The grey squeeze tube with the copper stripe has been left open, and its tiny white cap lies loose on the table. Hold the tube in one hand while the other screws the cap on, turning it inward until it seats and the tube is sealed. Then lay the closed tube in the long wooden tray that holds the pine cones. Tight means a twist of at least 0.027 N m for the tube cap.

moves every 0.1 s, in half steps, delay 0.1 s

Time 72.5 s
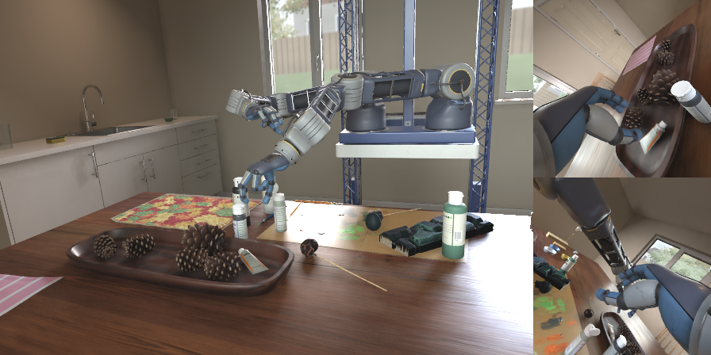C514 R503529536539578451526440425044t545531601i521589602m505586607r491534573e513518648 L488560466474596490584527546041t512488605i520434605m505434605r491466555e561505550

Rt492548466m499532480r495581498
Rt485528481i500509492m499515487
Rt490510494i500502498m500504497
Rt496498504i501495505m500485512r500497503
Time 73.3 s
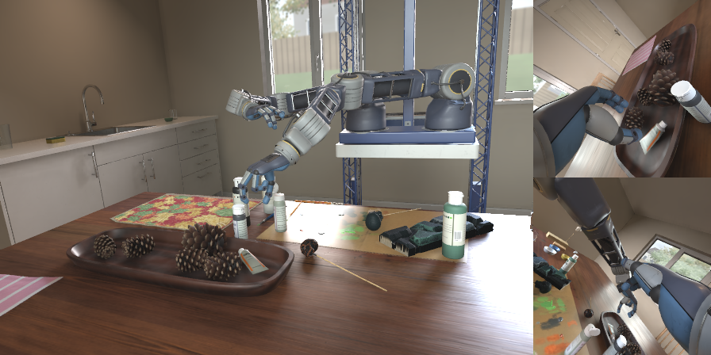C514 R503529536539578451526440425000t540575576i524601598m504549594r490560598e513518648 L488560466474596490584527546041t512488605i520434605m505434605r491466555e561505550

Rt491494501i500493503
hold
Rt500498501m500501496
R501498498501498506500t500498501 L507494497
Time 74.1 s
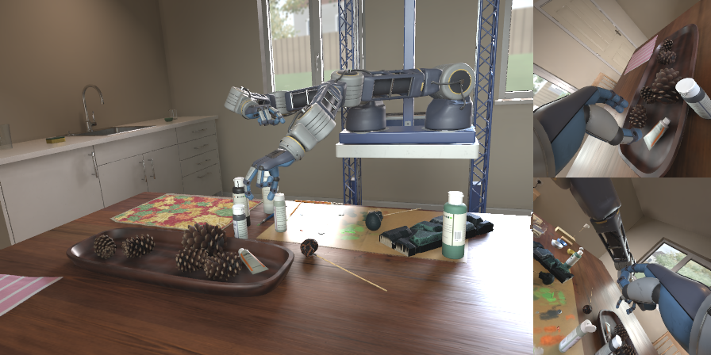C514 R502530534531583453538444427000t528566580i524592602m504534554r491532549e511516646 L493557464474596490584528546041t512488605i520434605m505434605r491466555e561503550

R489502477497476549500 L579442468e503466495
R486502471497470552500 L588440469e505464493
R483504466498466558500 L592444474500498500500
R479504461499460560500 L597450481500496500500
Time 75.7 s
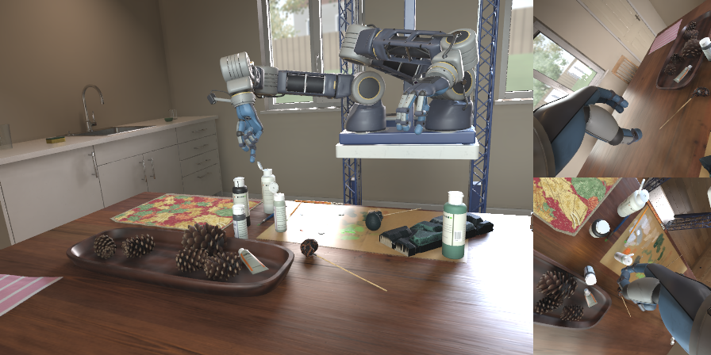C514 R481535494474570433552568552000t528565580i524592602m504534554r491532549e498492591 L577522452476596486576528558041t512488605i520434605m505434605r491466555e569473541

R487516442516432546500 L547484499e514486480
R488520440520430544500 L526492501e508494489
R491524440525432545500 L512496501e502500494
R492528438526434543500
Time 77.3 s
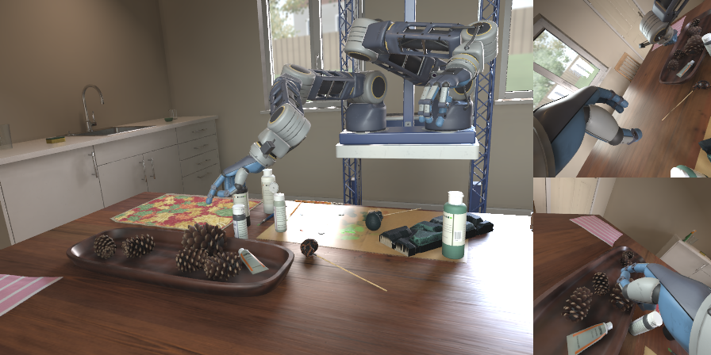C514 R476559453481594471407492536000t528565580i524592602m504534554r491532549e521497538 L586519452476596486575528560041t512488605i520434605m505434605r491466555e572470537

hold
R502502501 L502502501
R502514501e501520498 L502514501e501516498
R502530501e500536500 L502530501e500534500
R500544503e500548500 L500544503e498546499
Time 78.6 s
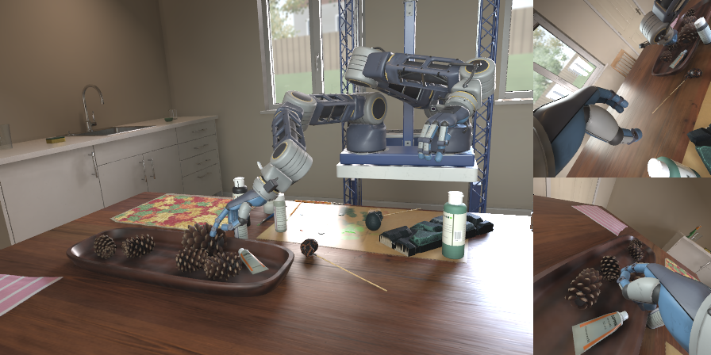C514 R476579453481594471407492536000t528565580i524592602m504534554r491532549e521517538 L586539452476596486575527560041t512488605i520434605m505434605r491466555e572489537

hold
hold
hold
R502504501
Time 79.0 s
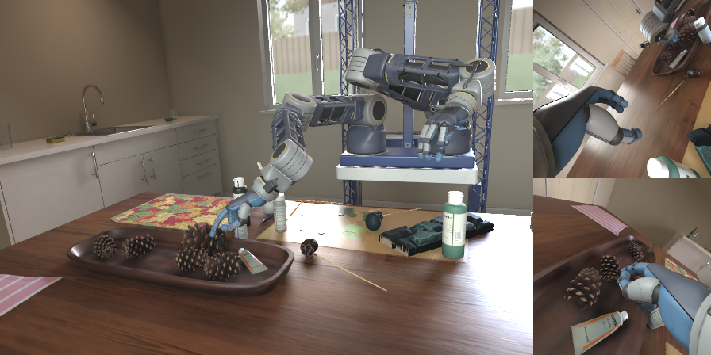C514 R476579453481594471407492536000t528565580i524592602m504534554r491532549e521517538 L586539452476596486575528560041t512488605i520434605m505434605r491466555e572490537

R502512501
R500524503
R500532503
R500534503
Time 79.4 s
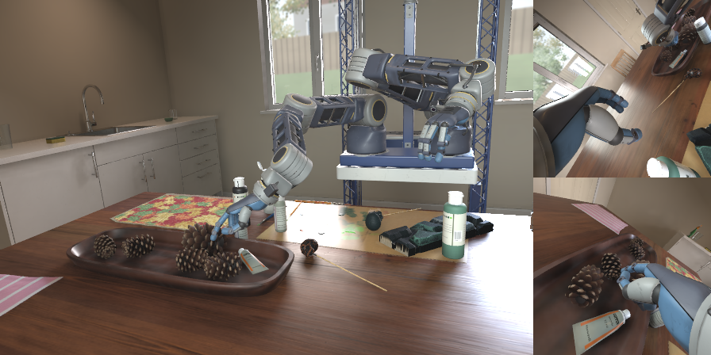C514 R476582453481594471407493536000t528565580i524592602m504534554r491532549e521518537 L586539452476596486575528560041t512488605i520434605m505434605r491466555e572490537

R499532504
R498526503
R498520503
R499512502
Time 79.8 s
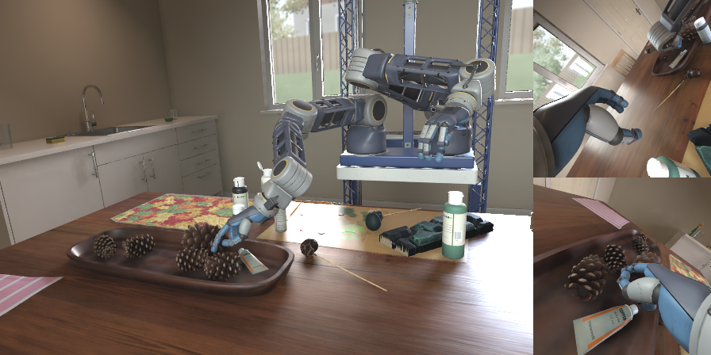C514 R476588454481594471407492537000t528565580i524592602m504534554r491532549e521523537 L586539452476596486575528560041t512488605i520434605m505434605r491466555e572490537

R499506502
hold
hold
hold
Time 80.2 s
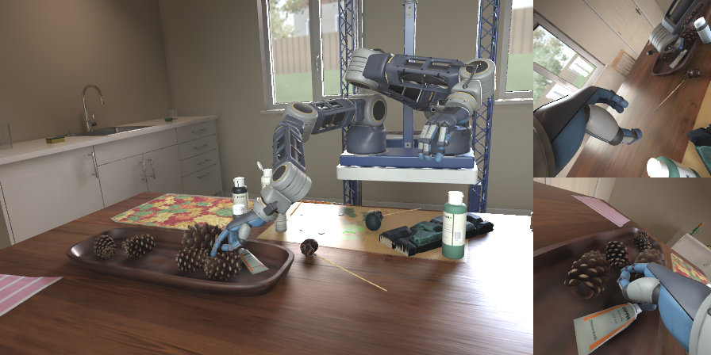C514 R475591454481594471407492536000t528565580i524592602m504534554r491532549e521524536 L586539452476596486575528560041t512488605i520434605m505434605r491466555e572490537

R499498502
hold
R497498500
R494498498
R494500498500496500500
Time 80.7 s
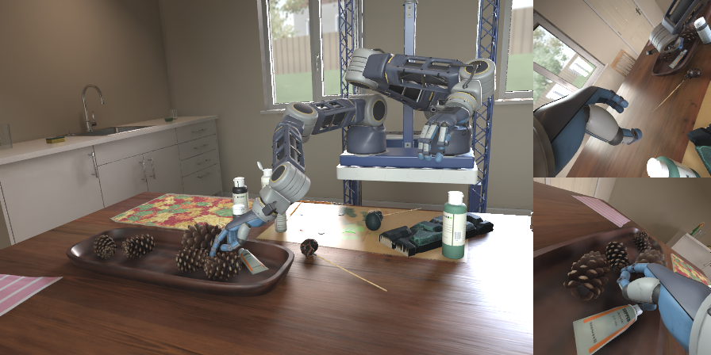C514 R474591454481594471407492536000t528565580i524592602m504534554r491532549e522524536 L586539452476596486575528560041t512488605i520434605m505434605r491466555e572490537

R495500497500494500500
R498498496500490500500
R499496494501484498500
R496494495502482497500
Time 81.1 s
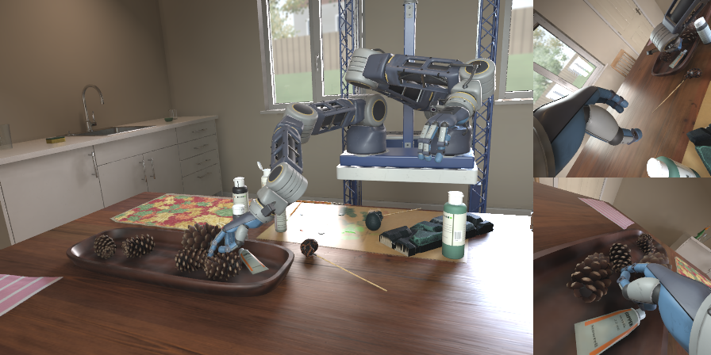C514 R473592453483594470405493531000t528565580i524592602m504534554r491532549e521525536 L586539452476596486575528560041t512488605i520434605m505434605r491466555e572490537

R496492495505482493500
R498492496505486493500
R500492497503490495500
hold
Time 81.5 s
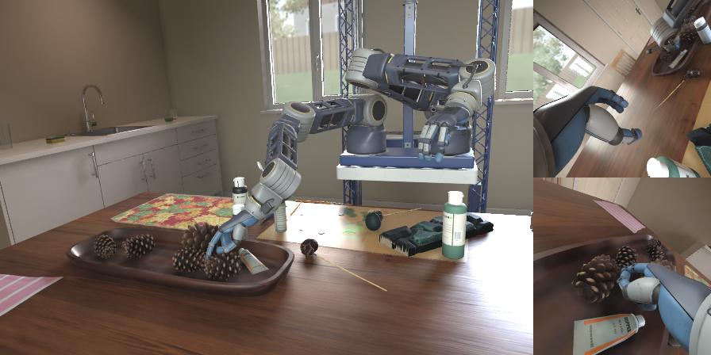C514 R473591451490595471402496519000t528565580i524592602m504534554r491532549e520524538 L586539452476596486575528560041t512488605i520434605m505434605r491466555e572490537

hold
hold
R500498500498498499500
R498498499500496497500
R496496499501494498500
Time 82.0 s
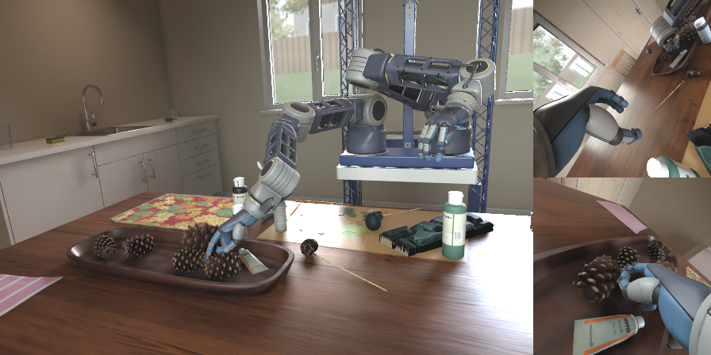C514 R473591451492595471402497517000t528565580i524592602m504534554r491532549e520524538 L586539452476596486575528560041t512488605i520434605m505434605r491466555e572490537

R493494495501492498500
R491494496502490497500
R492496497503488495500
R491496499504488498500
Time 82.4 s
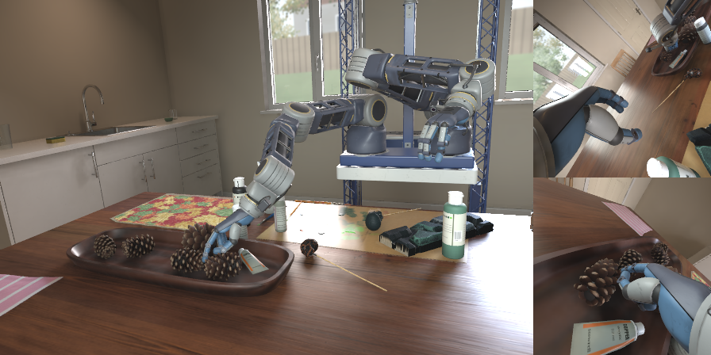C514 R471590450495596472401498512000t528565580i524592602m504534554r491532549e520524538 L586539452476596486575528560041t512488605i520434605m505434605r491466555e572490537

R491496499504488498500
R491496499504488498500
R490496500502490497500
R490496500502490497500
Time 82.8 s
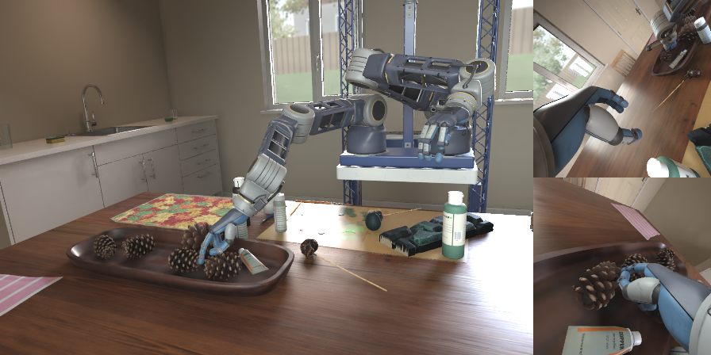C514 R469590449500597475400501502000t528565580i524592602m504534554r491532549e520525538 L586539452476596486575528560041t512488605i520434605m505434605r491466555e572490537

R489496502501488498500
R492496501501488498500
R490496503501490498500
R493496503501492498500
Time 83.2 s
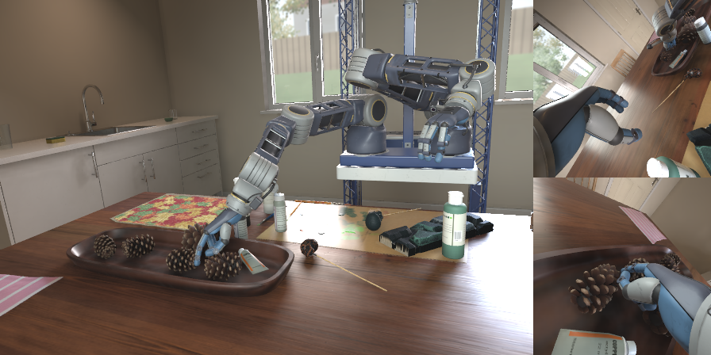C514 R467590449504597477400503494000t528565580i524592602m504534554r491532549e519526539 L586539452476596486575528560041t512488605i520434605m505434605r491466555e572490537

R496498502
hold
hold
hold
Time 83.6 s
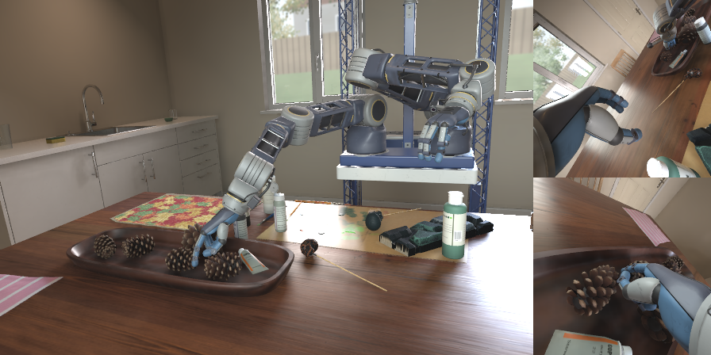C514 R466590449506597477401504490000t528565580i524592602m504534554r491532549e519527539 L586539452476596486575528560041t512488605i520434605m505434605r491466555e572490537

R504496501498504499500
R507494500495510494500
R511494498490516490500
R511494498486522488500
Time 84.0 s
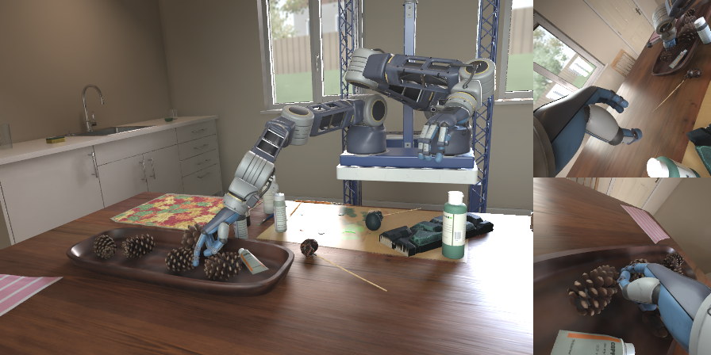C514 R466589449507597476400506494000t528565580i524592602m504534554r491532549e520527539 L586539452476596486575528560041t512488605i520434605m505434605r491466555e572490537

R513494499486524488500
R510494503488524489500
R509496501490526497500
R509498501492528504500
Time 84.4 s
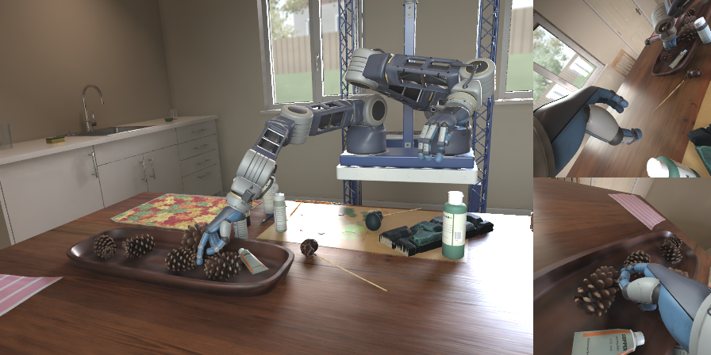C514 R469588449510593464402515512000t528565580i524592602m504534554r491532549e519526539 L586539452476596486575528560041t512488605i520434605m505434605r491466555e572490537

R509502501494528508500
R509502501493528510500
R506502502494528513500e515510486
R503502502494526513500
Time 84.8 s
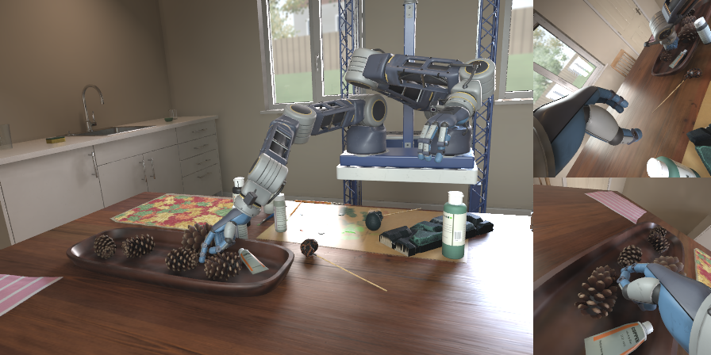C514 R470589448495591458406510532000t528565580i524592602m504534554r491532549e521525537 L586539452476596486575528560041t512488605i520434605m505434605r491466555e572490537

R502506501494524515500
R498506499493522517500
R496504499495516514500
R494500498
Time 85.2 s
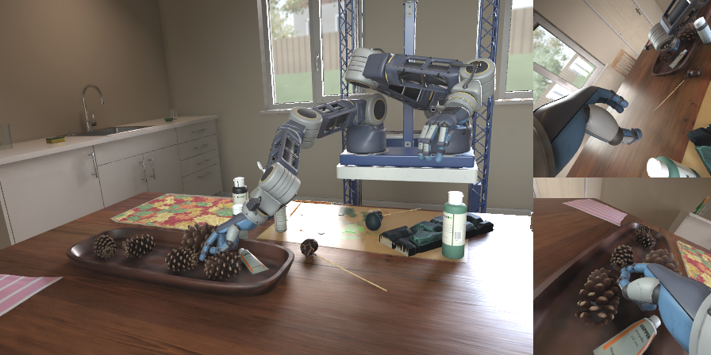C514 R469591448478587456412502548000t528565580i524592602m504534554r491532549e524528534 L586539452476596486575528560041t512488605i520434605m505434605r491466555e572489537

R492498497500498503500
R493498495499490502500
R493498495498486499500
R492496497498488496500
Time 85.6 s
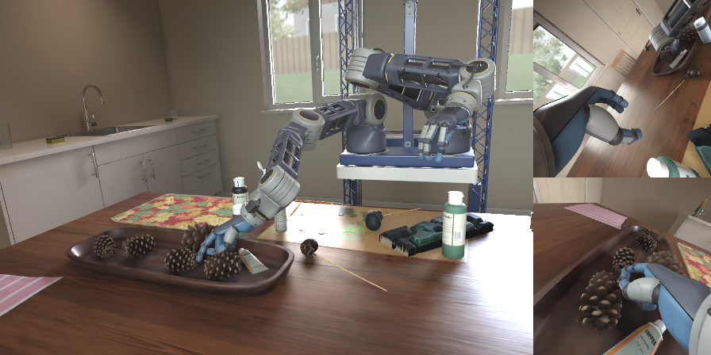C514 R467591447478587455411500545000t528566579i524592602m504534554r491532549e526529532 L586539452476596486575528560041t512488605i520434605m505434605r491466555e572489537

R493494495497490493500
R492494497496492492500
R494494498496496492500
R497494498496496495500
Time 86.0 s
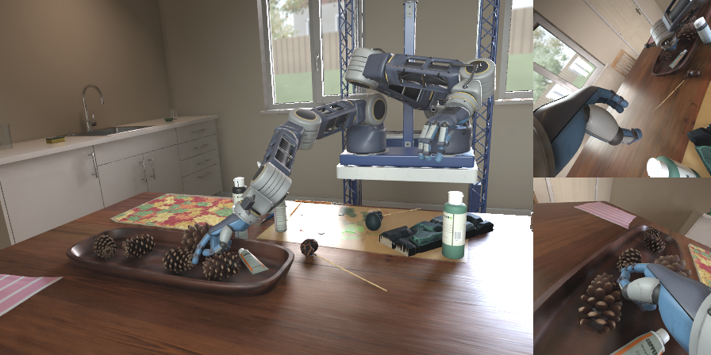C514 R465590446484586452408505539000t528566579i524592602m504534554r491532549e524529534 L586539452476596486575528560041t512488605i520434605m505434605r491466555e572489537

hold
hold
hold
R503496502
R505492503
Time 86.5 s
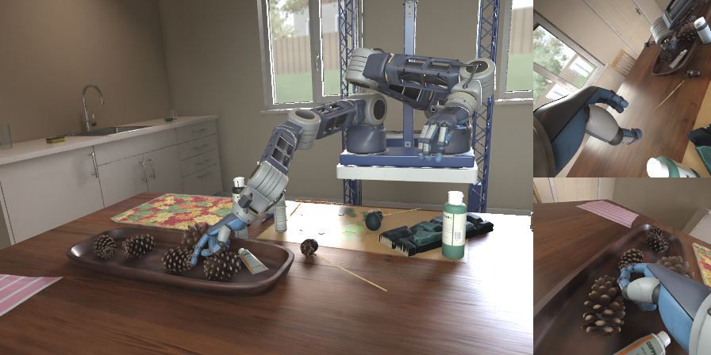C514 R465590445487586451408508537000t528566579i524592602m504534554r491532549e523529535 L586539452476596486575528560041t512488605i520434605m505434605r491466555e572489537

R506482502
R508470503
R509458504
R511448508
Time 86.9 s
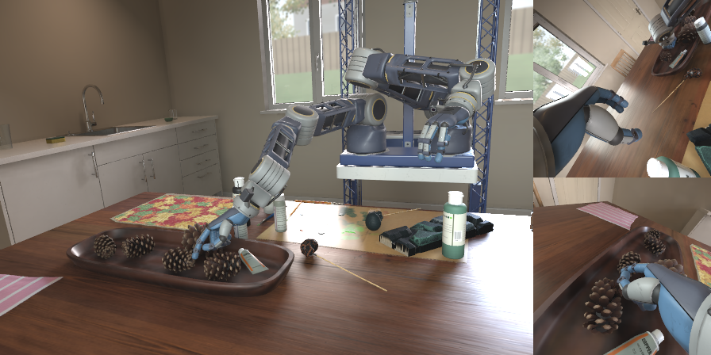C514 R466587445487586451408508537000t528566579i524592602m504534554r491532549e522526536 L586539452476596486575528560041t512488605i520434605m505434605r491466555e572489537

R518438516
R523432526
R530426534e473440542
R535424540501500498500e475440549
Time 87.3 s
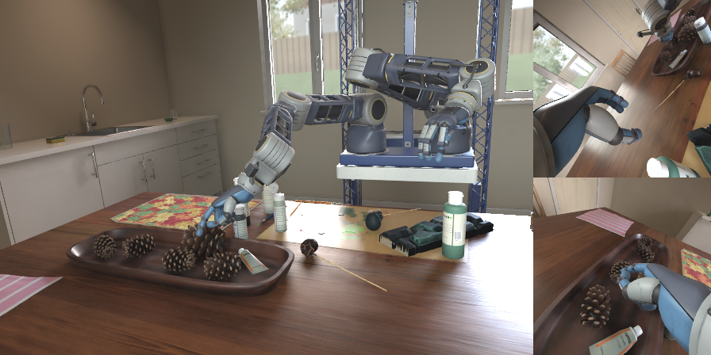C514 R469574448487586451408507537000t528566579i524592602m504534554r491532549e518516541 L586539452476596486575528560041t512488605i520434605m505434605r491466555e572489537

R538426547
R539432552
R538438554
R536444553
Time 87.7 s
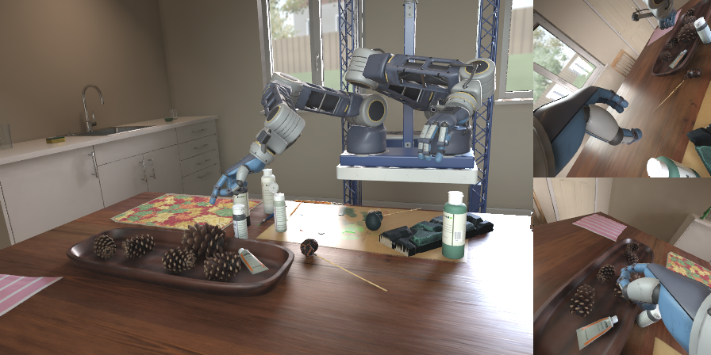C514 R477559458487586451408508537000t528566579i524592602m504534554r491532549e513501553 L586539452476596486575528560041t512488605i520434605m505434605r491466555e572490537

R527458541
R518474527
R511486513
hold
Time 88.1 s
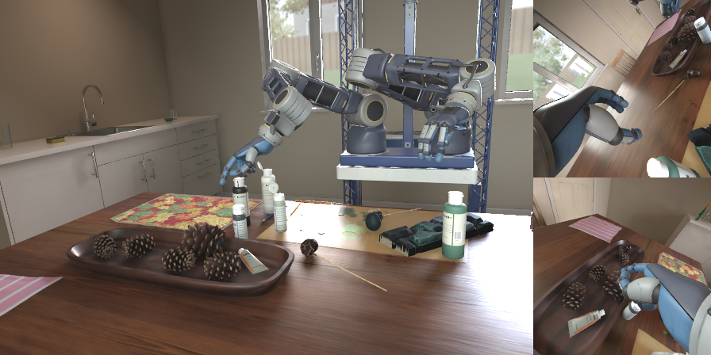C514 R483550467487586451408508537000t528566579i524592602m504534554r491532549e512492561 L586539452476596486575528560041t512488605i520434605m505434605r491466555e572490537

hold
hold
hold
hold
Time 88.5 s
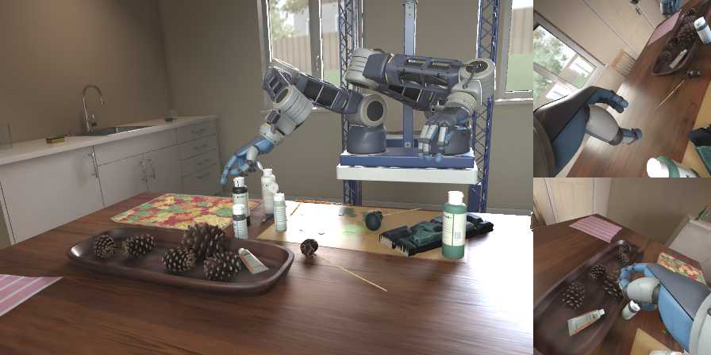C514 R483550467488586451408508537000t528566579i524592602m504534554r491532549e512491562 L586539452476596486575528560041t512488605i520434605m505434605r491466555e572490537

hold
hold
hold
hold
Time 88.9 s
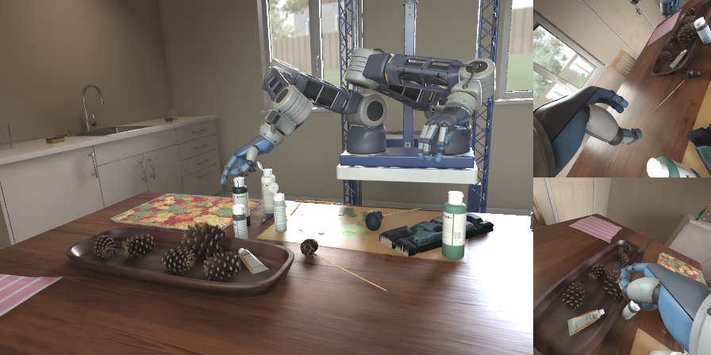C514 R483550467488586451408508537000t528566579i524592602m504534554r491532549e512491562 L586539452476596486575528560041t512488605i520434605m505434605r491466555e572490537

done
